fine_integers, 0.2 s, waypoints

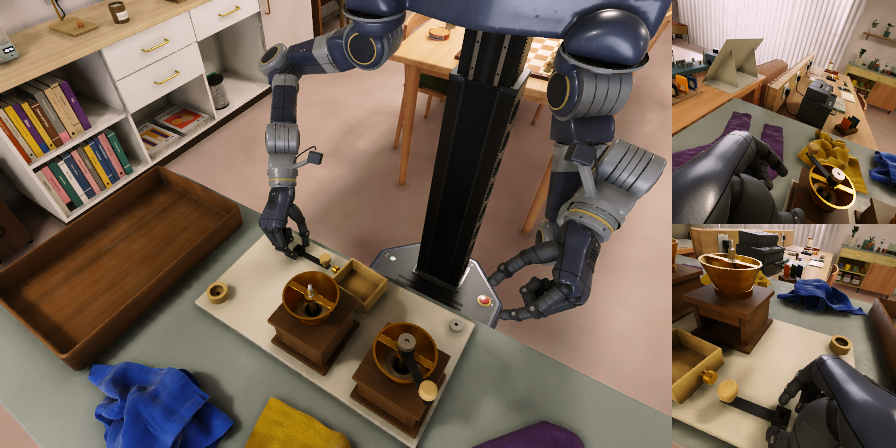R 430 -187 829, 1 46 -89, 100 -1 1, 15, tips 15 26 124, 15 68 125, 7 44 74, -10 40 66, -21 39 60. L 473 223 1026, 44 -63 -64, -82 -57 0, 24, tips 15 -20 125, 15 -74 125, 7 -43 74, -10 -40 66, -22 -40 59. Base. Camera 855 217 1515, -56 -40 -73, -55 84 -4
42995,-18692,82866,-19652,-19555,-4794,1467,1524,2608,12397,1526,6761,12541,671,4389,7397,-965,3998,6605,-2102,3914,5973,47303,22306,102576,22476,-11860,10503,2404,1523,-1953,12454,1512,-7400,12546,664,-4313,7425,-1010,-4049,6592,-2155,-3951,5942,0,0,0

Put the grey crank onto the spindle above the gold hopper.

42983,-18722,82703,-19663,-19552,-4768,1010,1517,2820,12395,1527,6278,12538,667,4342,7366,-967,4002,6621,-2076,3916,5974,47305,22295,102551,22462,-11877,10513,2410,1533,-1980,12455,1511,-7356,12544,661,-4307,7348,-1013,-4052,6577,-2129,-3954,5946,4,1,0
